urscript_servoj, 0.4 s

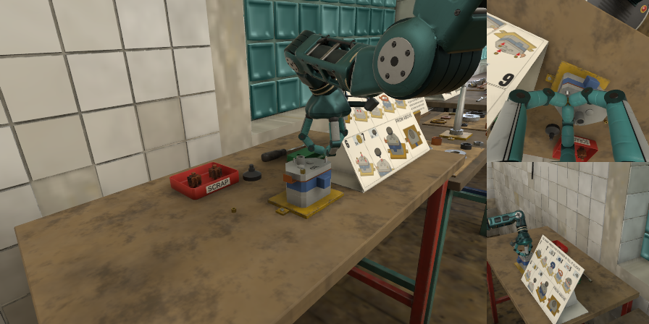R joints 13 26 75 -38 -90 -107, 515 -172 110, 0 1 -100, 1 100 1, 5, tips 0 -11 135, 10 5 136, -10 6 136. Torso joints 842. Base. Camera 67 351 346, 79 -51 -34, -56 -82 -8
servoj([0.2327, 0.4593, 1.3037, -0.6675, -1.5754, -1.8636])
rq_move(246)
set_thumb([0.000, -0.011, 0.135])
set_index([0.010, 0.005, 0.136])
set_middle([-0.010, 0.006, 0.136])
set_torso([0.842])
set_base([0.000, 0.000, 0.0000])

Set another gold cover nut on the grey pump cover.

servoj([0.2331, 0.4575, 1.2728, -0.6673, -1.5489, -1.8427])
rq_move(255)
set_thumb([0.000, -0.005, 0.131])
set_index([0.001, 0.000, 0.129])
set_middle([-0.001, 0.000, 0.129])
